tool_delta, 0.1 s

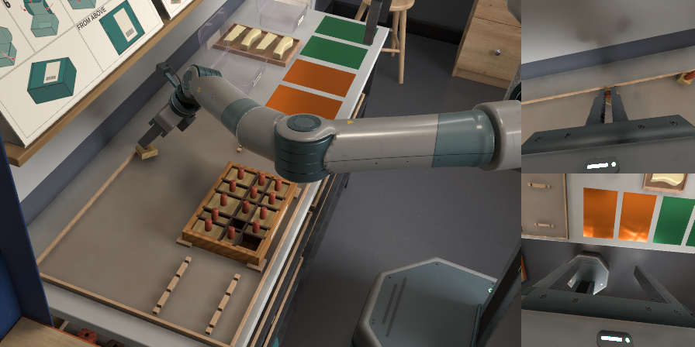R 358 692 1377, 0 100 0, 41 0 91, 128. L -205 892 1101, -53 82 23, 40 0 92, 13. Base. Camera 953, 5 66 75, 100 -8 0

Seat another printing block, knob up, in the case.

R500500500500500500500 L520500469499500501487 B500500500
